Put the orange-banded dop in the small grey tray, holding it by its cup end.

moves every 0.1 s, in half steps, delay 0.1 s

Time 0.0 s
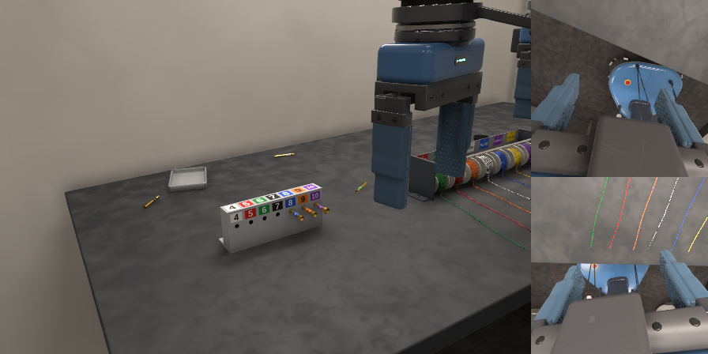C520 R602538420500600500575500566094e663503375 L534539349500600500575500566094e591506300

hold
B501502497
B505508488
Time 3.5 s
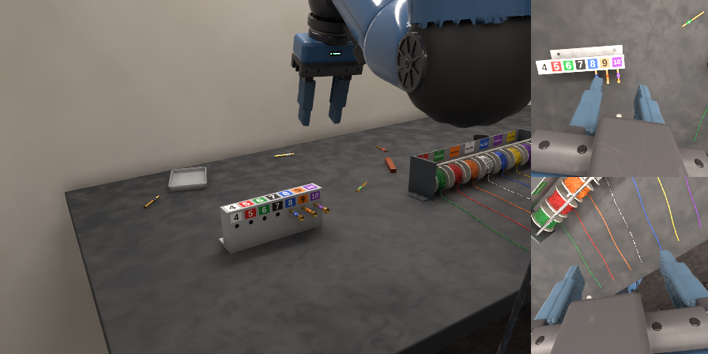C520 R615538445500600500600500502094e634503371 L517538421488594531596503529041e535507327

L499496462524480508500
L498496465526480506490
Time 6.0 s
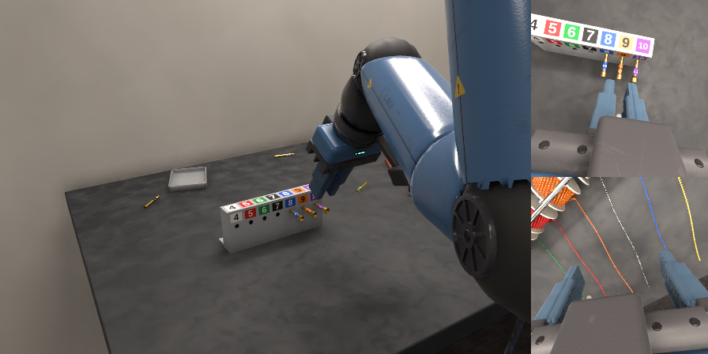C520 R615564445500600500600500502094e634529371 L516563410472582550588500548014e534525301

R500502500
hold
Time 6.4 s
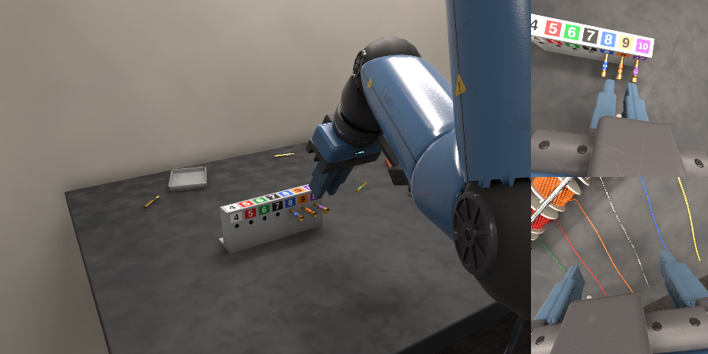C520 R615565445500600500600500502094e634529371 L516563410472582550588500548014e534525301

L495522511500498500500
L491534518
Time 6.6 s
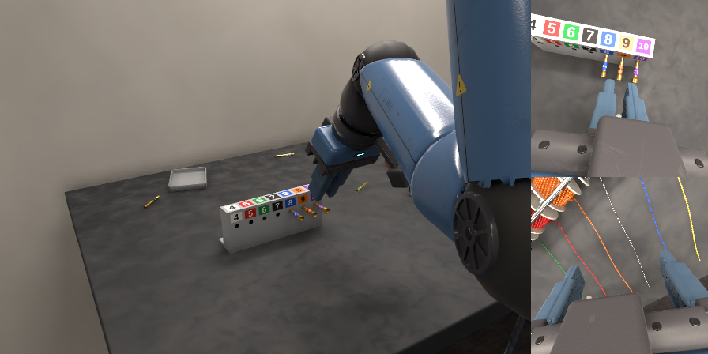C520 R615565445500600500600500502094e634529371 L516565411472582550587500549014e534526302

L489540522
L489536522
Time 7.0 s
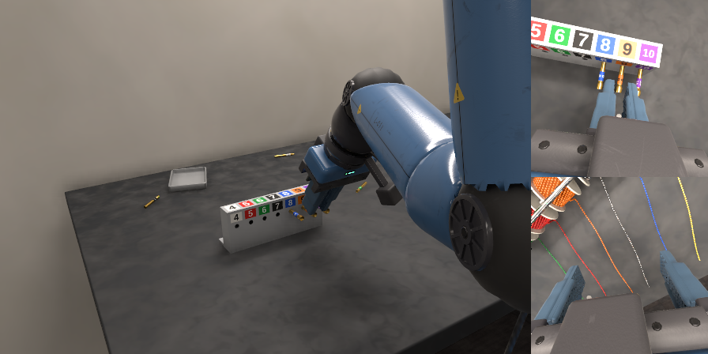C520 R615565445500600500600500502094e634529371 L513573416472582550587500549014e536528307

L494516509
hold
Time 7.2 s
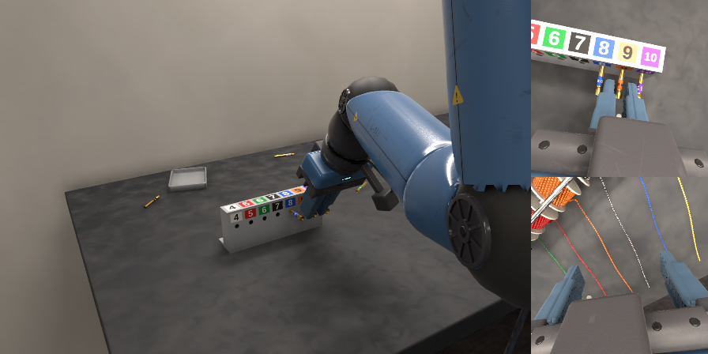C520 R615565445500600500600500502094e634529371 L513575417472582550587500549014e536528308

L500502500
L500500500500500500486
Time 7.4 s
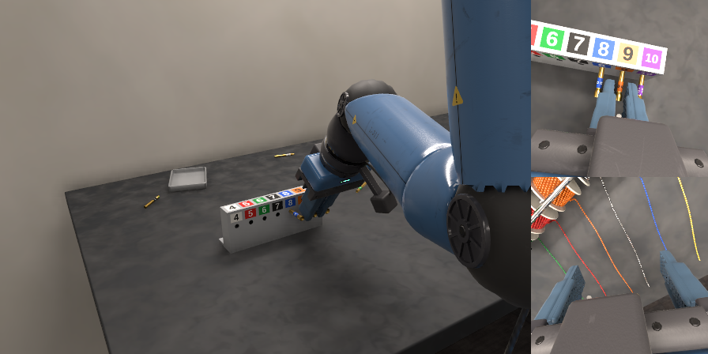C520 R615565445500600500600500502094e634529371 L513576417472582550587500549014e536528308

hold
hold
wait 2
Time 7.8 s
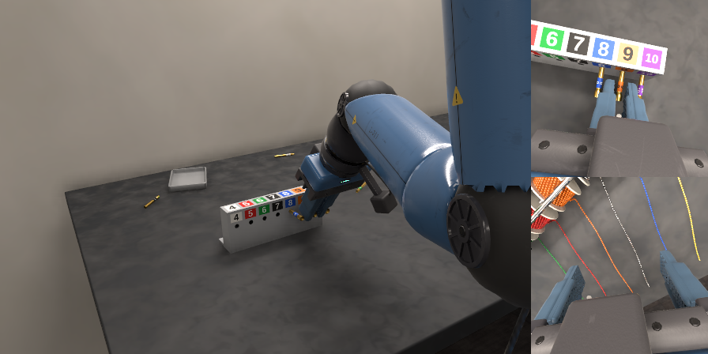C520 R615565445500600500600500502094e634529371 L513576417472582550587500549008e536528308

hold
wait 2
L505500489
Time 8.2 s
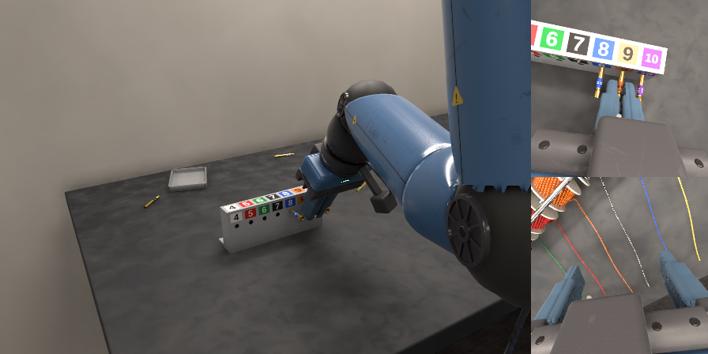C520 R615565445500600500600500502094e634529371 L513576417472582550587500549007e536528308

L511500481
L515500473
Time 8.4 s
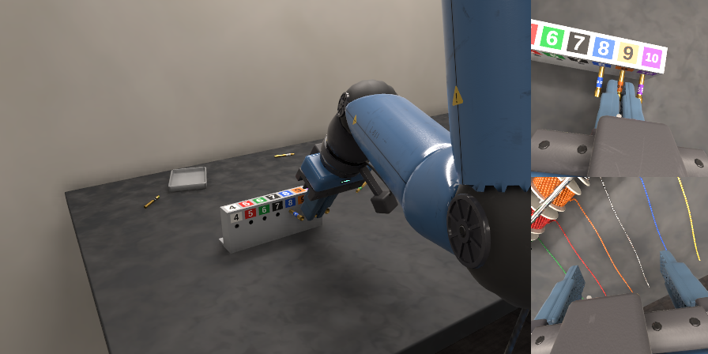C520 R615565445500600500600500502094e634529371 L513576416472582550587500549007e536527306

L518498469
L518498469
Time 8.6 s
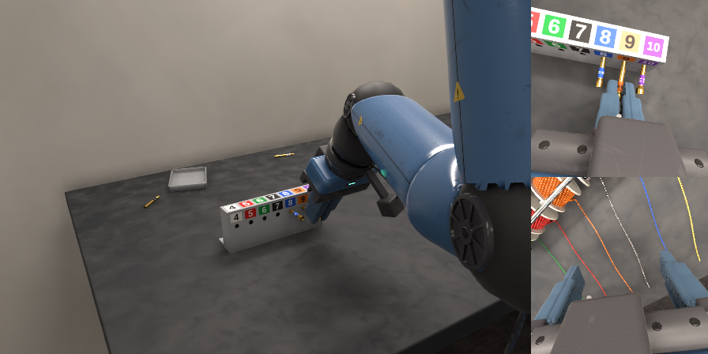C520 R615565445500600500600500502094e634529371 L515576413472582550587500549007e534526302

L515496473
L513482479
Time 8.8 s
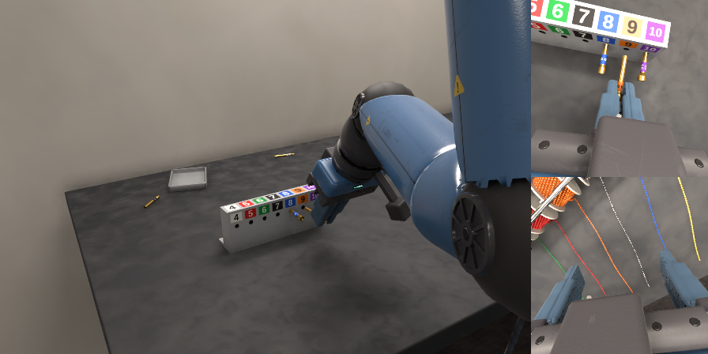C520 R615565445500600500600500502094e634529371 L517575409472582550587500549007e533524299

L507468486
L505450489
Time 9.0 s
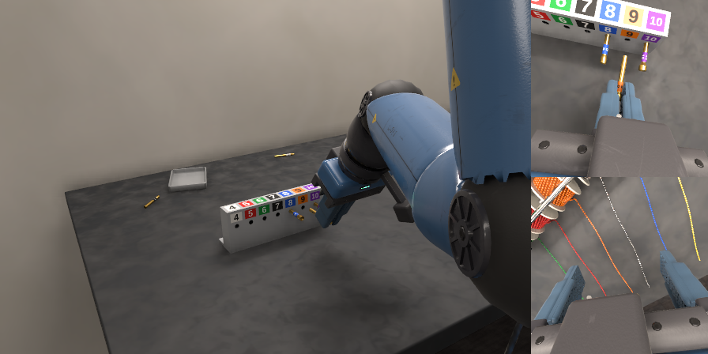C520 R615565445500600500600500502094e634529371 L518573407472582550587500549007e532523298

L504438495
L502442499
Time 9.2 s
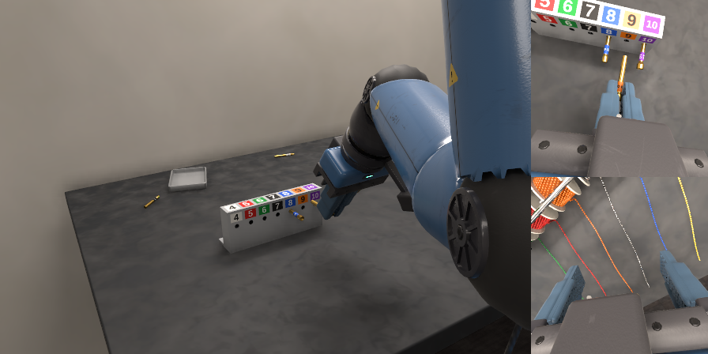C520 R615565445500600500600500502094e634529371 L519567406472582550587500549007e531523297

L500454500
L500474500
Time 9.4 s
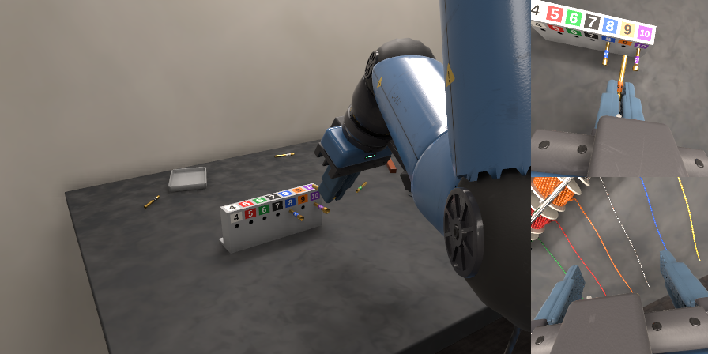C520 R615565445500600500600500502094e634529371 L519561406472582550587500549007e531524298

hold
hold
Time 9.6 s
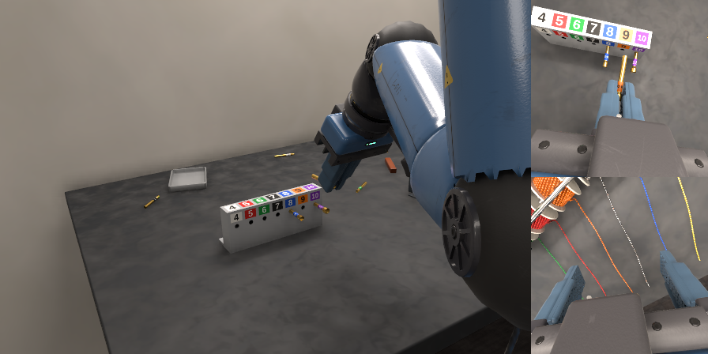C520 R615565445500600500600500502094e634529371 L519559406472582550587500549007e531524298

hold
L491500508
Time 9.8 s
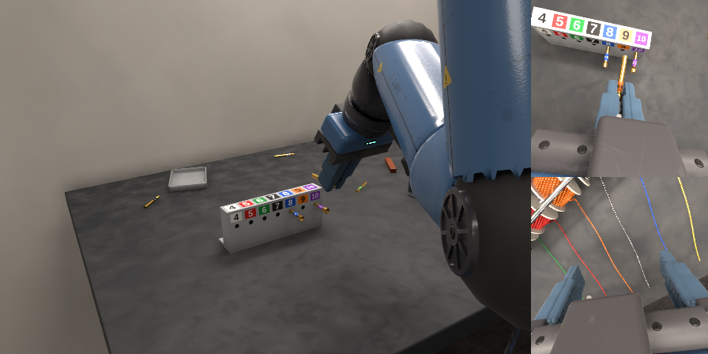C520 R615565445500600500600500502094e634529371 L519559406472582550587500549007e531524298

L480500521500502500500
L466500540
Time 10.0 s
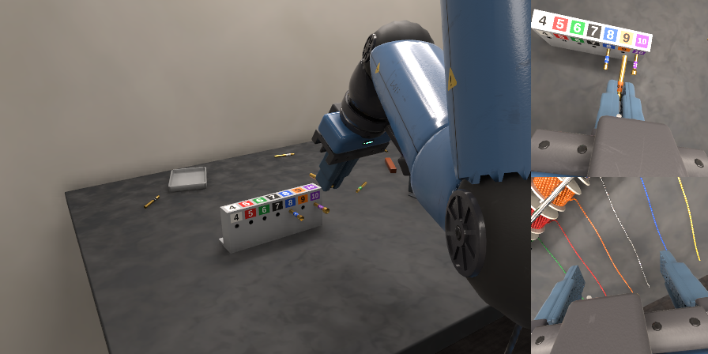C520 R615565445500600500600500502094e634529371 L517559408472582550588500548007e534525300

L452500557500502500500
L441500569500504500500
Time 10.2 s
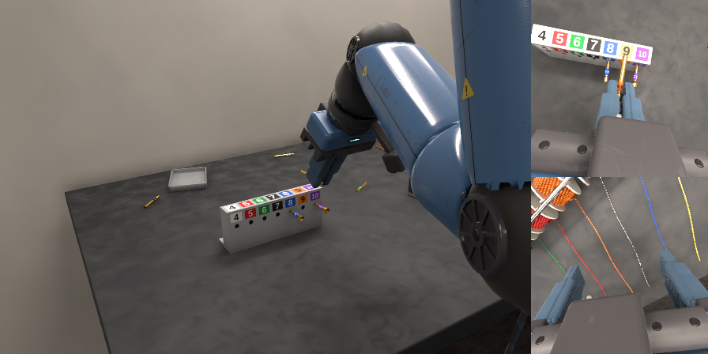C520 R615565445500600500600500502094e634529371 L512559414473582550588500548007e538528307

L435500575500504500500
L432498575500504500500
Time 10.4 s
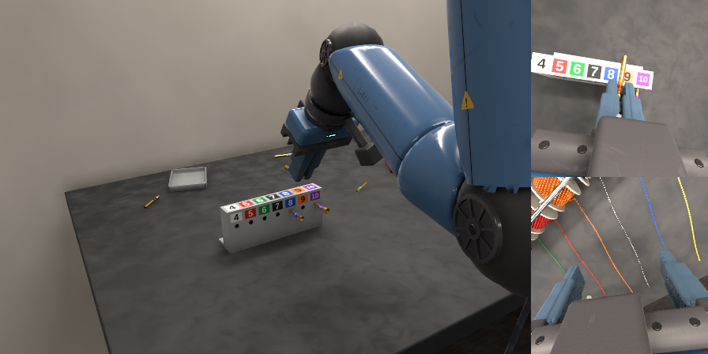C520 R615565445500600500600500502094e634529371 L505559423474582551589500546007e539531318

L432498575
L433498576501504502500
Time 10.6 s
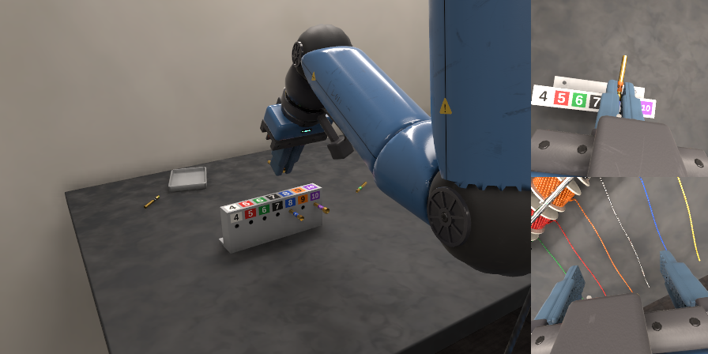C520 R615565445500600500600500502094e634529371 L497559431475582551589499545007e537533329

L433498576
L433498576500504500500
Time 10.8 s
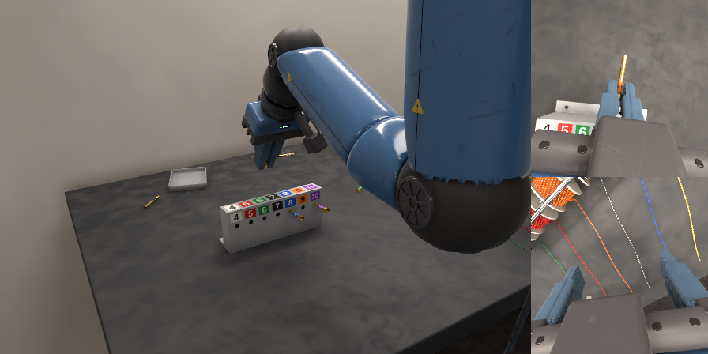C520 R615565445500600500600500502094e634529371 L490559440475582552590500543007e534534339

L435498575
L434500574500504500500
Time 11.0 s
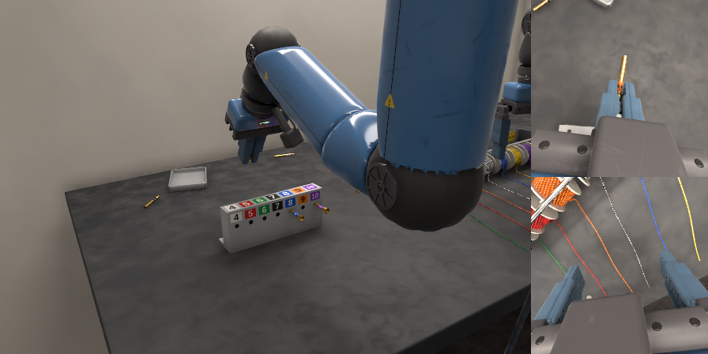C520 R615565445500600500600500502094e634529371 L482559448476582552591500542007e529533349

L435500575
L433500576501504502500
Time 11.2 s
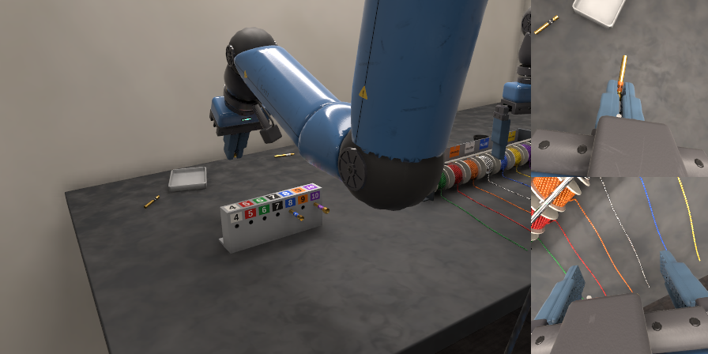C520 R615565445500600500600500502094e634529371 L475559457477582552591500541007e524532358

L433502576501504502500
L435510575500504500500
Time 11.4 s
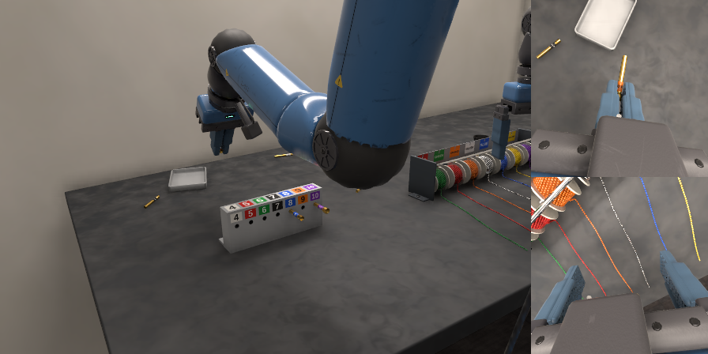C520 R615565445500600500600500502094e634529371 L467559465478582553592500539007e519529366

L438522573
L442538568
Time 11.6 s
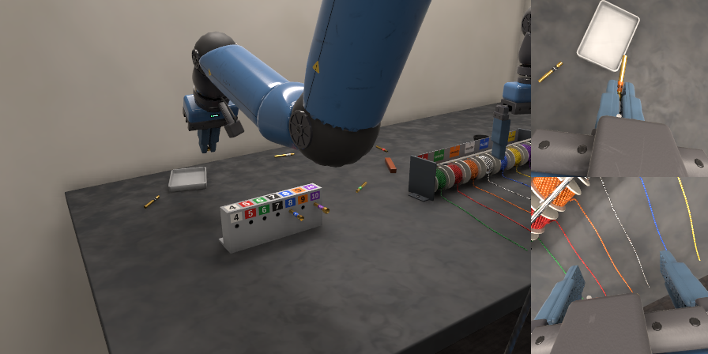C520 R615565445500600500600500502094e634529371 L460562473479582553592500538007e513525374

L448552562
L455560552
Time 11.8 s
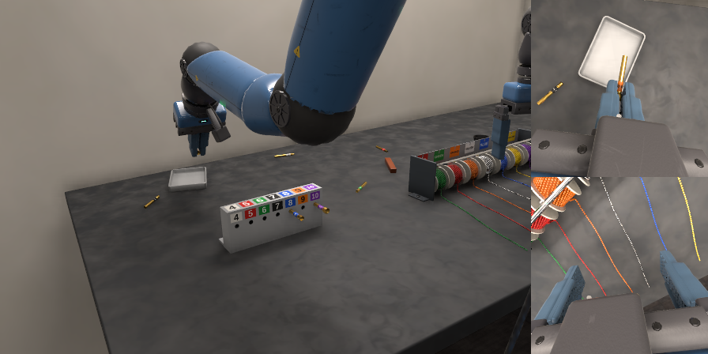C520 R615565445500600500600500502094e634529371 L454567481479582553592500538007e508520381

L463560542
L476544528501502502500
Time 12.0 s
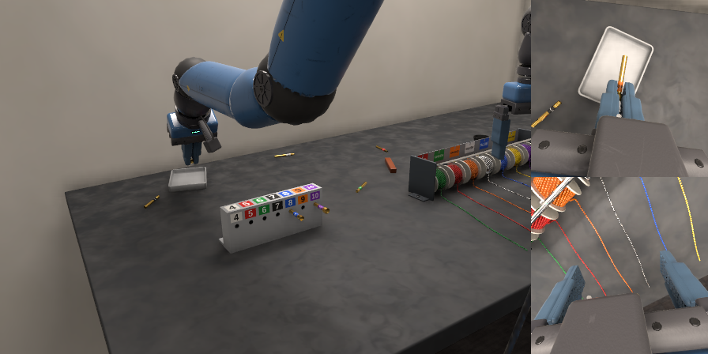C520 R615565445500600500600500502094e634529371 L450574486479582553592500538007e504515387

L488528515
L499514506
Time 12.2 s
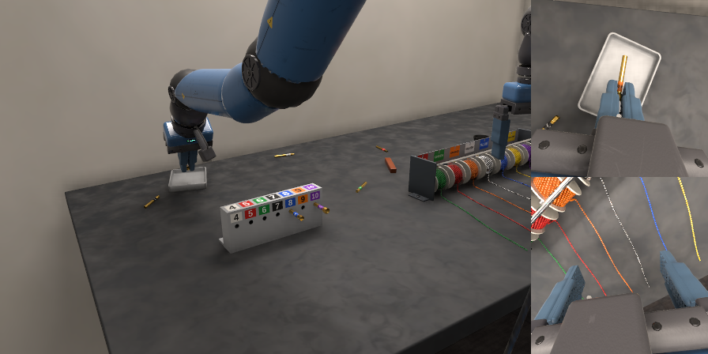C520 R615565445500600500600500502094e634529371 L448577487479582553593500537007e502512390

hold
hold
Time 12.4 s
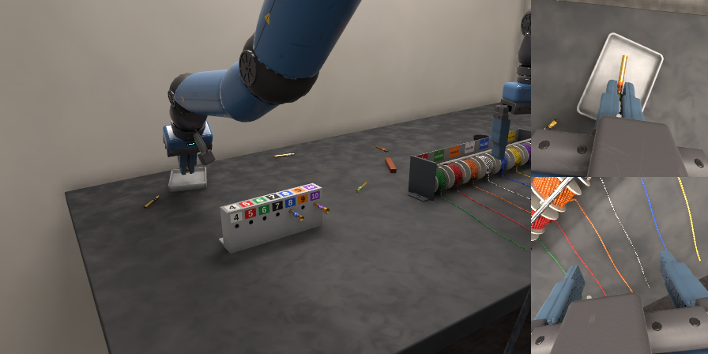C520 R615565445500600500600500502094e634529371 L448578488479582553593500537007e502512390

hold
hold
L500500500
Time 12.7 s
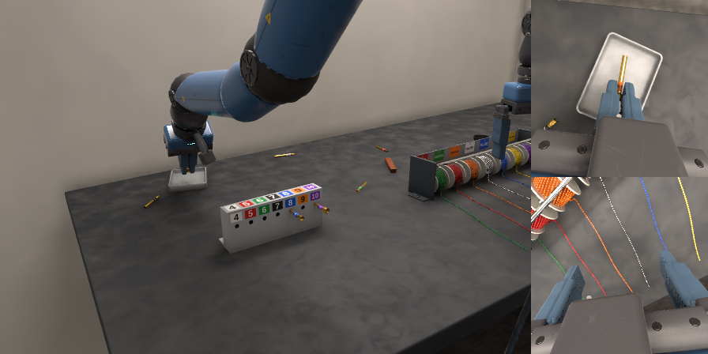C520 R615565445500600500600500502094e634529371 L448578488479582553593500537007e502512390

L500504500
L500508500
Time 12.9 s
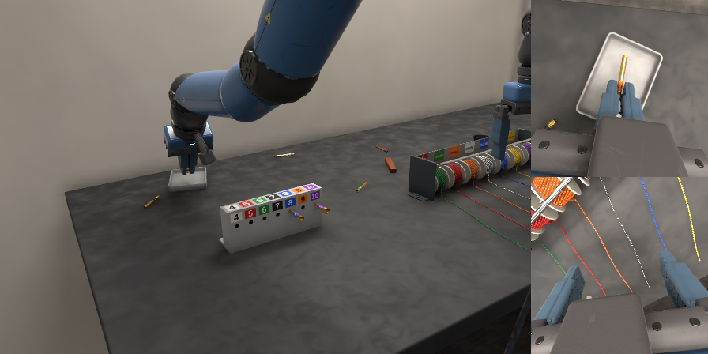C520 R615565445500600500600500502094e634529371 L448578488479582553593500537007e502512390

L500514500
L500518500
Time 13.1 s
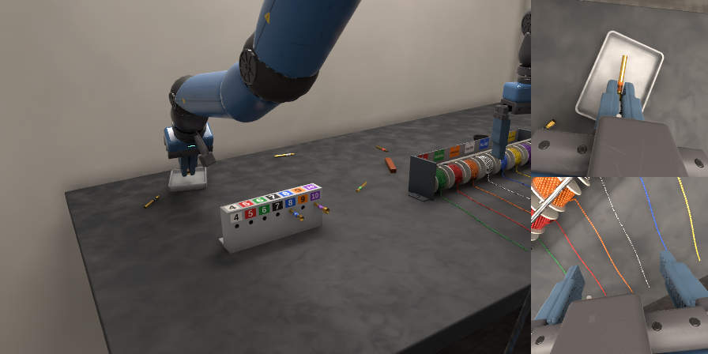C520 R615565445500600500600500502094e634529371 L448580488479582553593500537007e502511391

L500518500
L500516500
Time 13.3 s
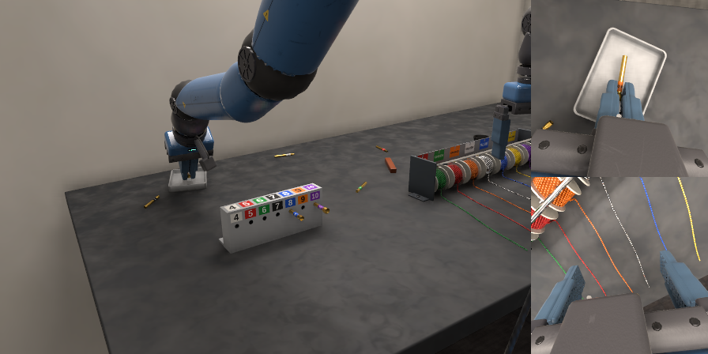C520 R615565445500600500600500502094e634529371 L448582488479582553593500537007e501511392

L501512497
hold
